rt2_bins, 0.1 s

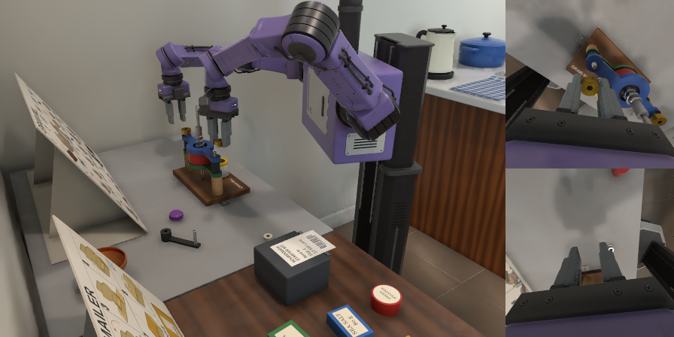R 540 -260 133, 0 0 -100, -92 -39 1, 32. L 418 62 171, 1 -1 -100, 80 -60 1, 29. Base. Camera 489 1142 613, -13 -89 -44, -99 16 -2

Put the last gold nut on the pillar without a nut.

0 128 128 128 128 128 128 168 132 132 127 128 128 128 254 128 128 128
